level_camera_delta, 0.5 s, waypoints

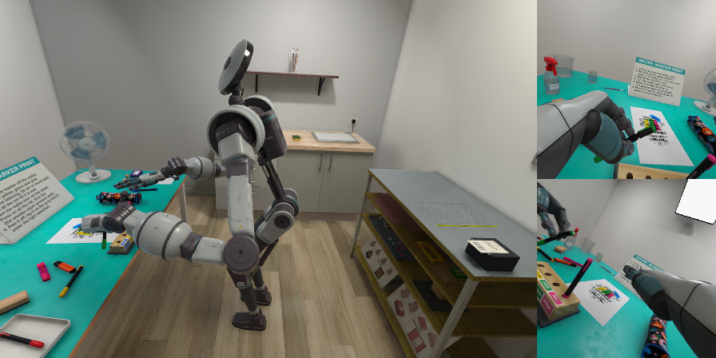R -658 707 1232, -40 89 -23, -81 -46 -37, 36, tips 73 128 92, 38 178 119, 6 189 126. L -651 658 890, -23 70 68, 95 2 30, 7, tips 21 -43 153, 33 -71 154, 9 -71 154. Base. Camera 810, 2 42 91, 100 -5 0

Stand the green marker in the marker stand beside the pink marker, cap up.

R500500500500500500499t499500500i500500500 L514506602565497519493t501490497i499504499m499503499 B500500500
